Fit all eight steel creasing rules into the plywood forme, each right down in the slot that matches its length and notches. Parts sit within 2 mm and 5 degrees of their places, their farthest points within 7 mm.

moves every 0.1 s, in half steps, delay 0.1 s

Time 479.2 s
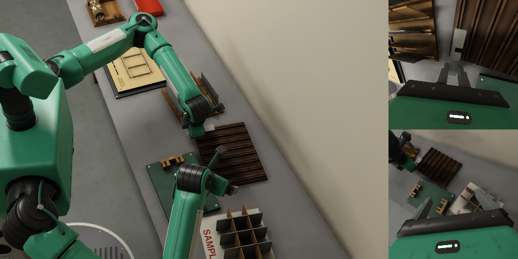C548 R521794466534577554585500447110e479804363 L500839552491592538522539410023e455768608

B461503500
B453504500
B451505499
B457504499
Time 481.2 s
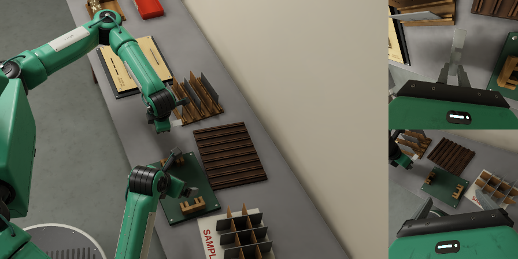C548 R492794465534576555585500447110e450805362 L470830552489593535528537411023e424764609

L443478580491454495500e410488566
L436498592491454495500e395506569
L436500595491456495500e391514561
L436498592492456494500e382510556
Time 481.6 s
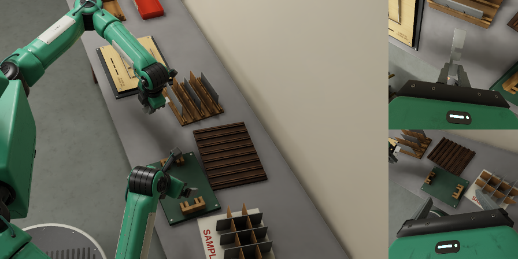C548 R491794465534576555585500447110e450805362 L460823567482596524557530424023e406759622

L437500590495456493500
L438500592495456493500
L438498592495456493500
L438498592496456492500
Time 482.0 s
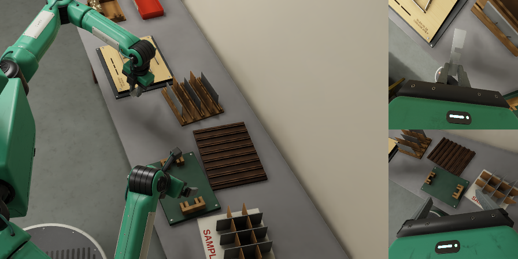C548 R491794465534576555585500447110e450805362 L446823588481598512581522446023e378761633

L438498592498456490500
L438498592498456490500
L440498593498456490500
L440498593500456490500
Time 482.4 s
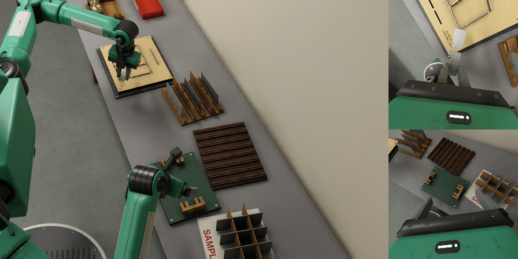C548 R491794465534576555585500447110e450805362 L433823609486599503596514476023e351764635

L440500593502456491500
L444512588502456491500e423512481
L450530581502456491500e434512483
L468550552502462491500e460504488
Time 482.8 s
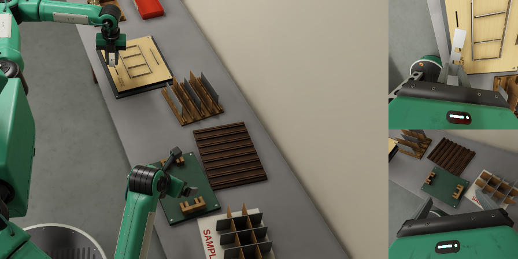C548 R491794465534576555585500447110e450805362 L420824629493600499599507510023e331766632

L486564520503468493500e484498495
L497554503504478495500e498502499
L500536500503486497500
L500516497
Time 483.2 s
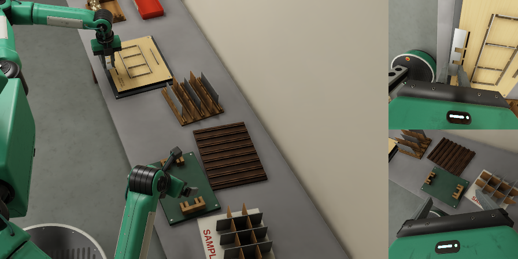C548 R492794465534576555585500447110e450805362 L416837637498600499594502534023e325767630

hold
hold
L498496499
hold
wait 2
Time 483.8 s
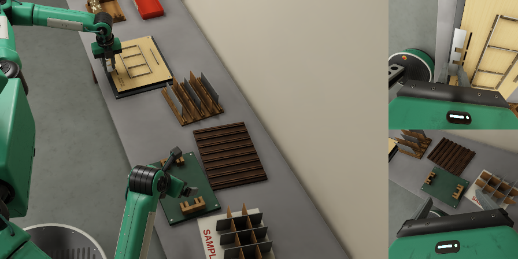C548 R491794465534577555585500447110e450805362 L416839637499600500593501536023e325767630

L500496497
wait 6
L500508497501498498500
L501518496
L501516496
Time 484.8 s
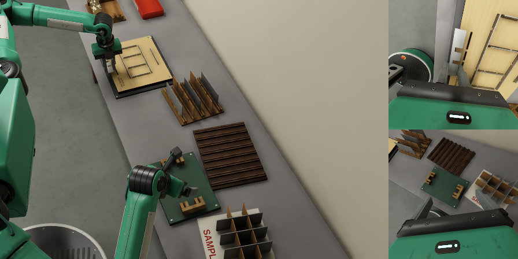C548 R491794465534576555585500447110e450805362 L416841637500600500593500537023e325767630

L501510498
L500508497
L498506499
L498502499
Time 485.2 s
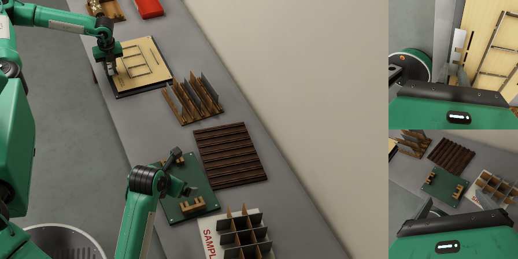C548 R491794465534576555585500447110e450805362 L417844636500600500593500537023e326766630

L498500499500500500508
hold
hold
hold
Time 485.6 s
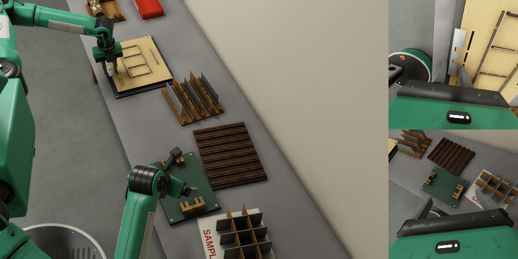C548 R491794465534576555585500447110e450805362 L417844636500600500593500537031e326766630

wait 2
L496480499500500497500
L490462500502500494500
L486466501509500479500
L485482503516500461485e418512464
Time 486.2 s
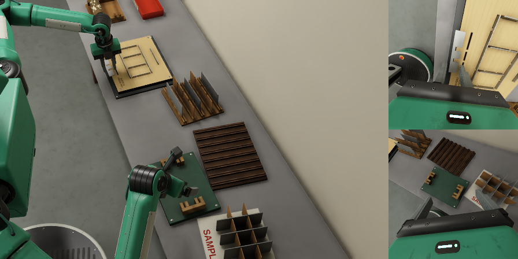C548 R492794465534577555585500447110e450805362 L416839637504600501593496537031e323766629

L482490506518500453500e403520452
L482494506519500451500
L482494506521500452500
L482492506519500454500
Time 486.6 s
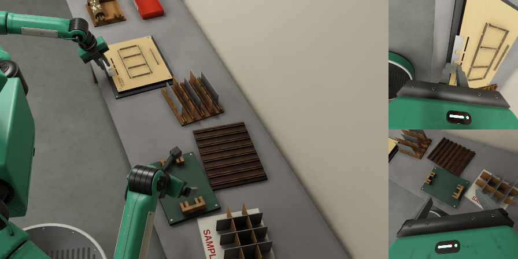C548 R491794465534576555585500447110e450804362 L412838638538591515585459534016e303770619

L481492505519500451500e420542427
L482490503519500451500
L482490503518500455500
L482492503516500461500
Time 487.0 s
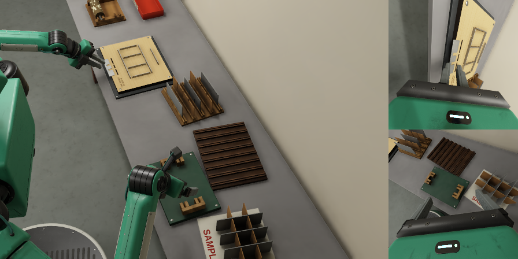C548 R491794465534576555585500447110e450805362 L409836640567569527564428526016e285778604

L486502504511500470500
L495510503507500482500
L505516504
L507518503
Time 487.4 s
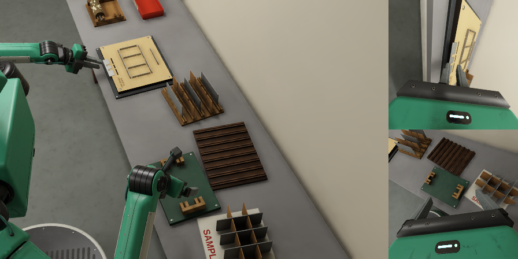C548 R491794465534576555585500447110e450805362 L407838641579553531549415520016e278786593

L506512502
hold
hold
hold
hold
